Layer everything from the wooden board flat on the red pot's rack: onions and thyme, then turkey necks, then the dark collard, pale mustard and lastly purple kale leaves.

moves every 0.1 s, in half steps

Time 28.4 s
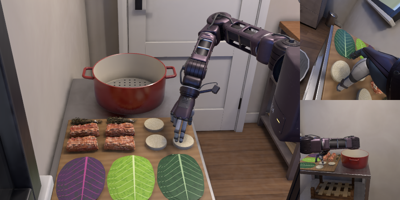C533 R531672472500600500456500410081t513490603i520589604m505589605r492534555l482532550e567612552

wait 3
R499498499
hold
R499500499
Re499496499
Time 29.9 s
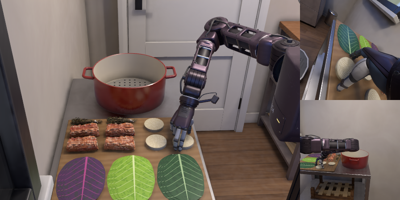C533 R531681471499600500455500411081t513490603i520589604m505589605r492534555l482532550e566617550

hold
Rt500505501i500495501m500494500
Rt500511501i500488501m500488500
Rt500515501i500487501m500488500
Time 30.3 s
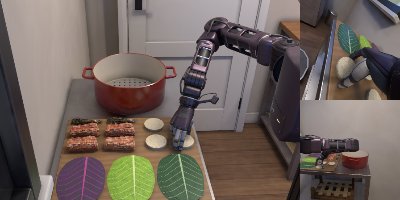C533 R531682471499600500455500411077t513494604i520583606m505584605r492534555l482532550e566617550

Rt500513500i500489500m500488500
Rt500501501i500502500m500501500
Rt500506502i500500501m500499500r500500498l500501498
Rt500508502l501500498
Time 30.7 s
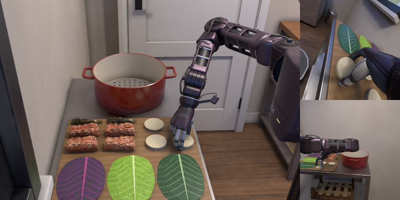C533 R531682471499600500455500411068t513499605i520580606m505579605r492534555l482533550e566617550

Rt500509501i499497501m500497500r500500497
Rt500507500m500496500l501500498
Rr500500498
Ri500496500r500500498l500500498
Rr500500498l500500498
Rr500500498
R500496500
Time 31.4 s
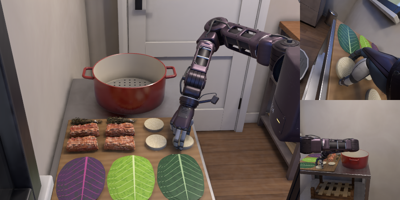C533 R531682471499600500455500411065t513501605i520579606m505579605r492534550l482533545e566617550

R499474501t500508500m500495500r500501498l500501498
R496446510501502499500
R488424530501506499500
R480420553501508499500
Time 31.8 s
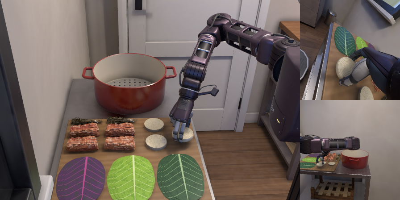C533 R530675473500600500454500411065t513501605i520579606m505579605r492534549l482534544e568612552

R473424573501510499500i500496500r500501499l500501499
R466432586503510497500
R465444590504512498500e553478520
R462452593504512498500
